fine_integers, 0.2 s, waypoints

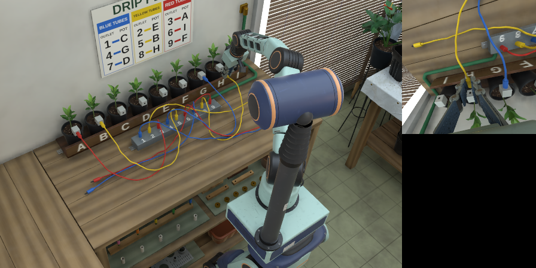R 694 -300 135, 35 -8 -93, 0 100 -9, 13. Base. Camera -536 780 1486, 54 -41 -73, -58 -82 4
69443,-30001,13489,-278,27774,-1202,1251,0,0,0

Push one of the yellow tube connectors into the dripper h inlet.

69847,-30380,13500,-342,27805,-1155,612,-16,52,-4
